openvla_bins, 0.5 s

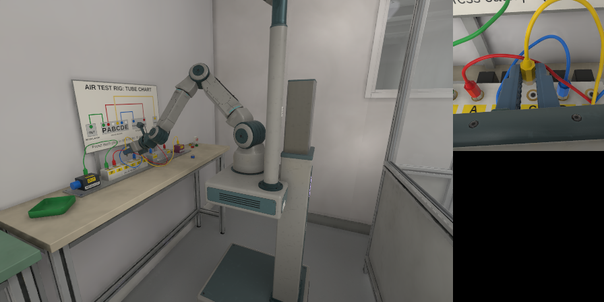R -503 4 1038, -85 34 41, 34 -24 91, 15. Base. Camera 376, -1 -97 -25

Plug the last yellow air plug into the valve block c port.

128 130 129 128 128 128 0 128 128 128
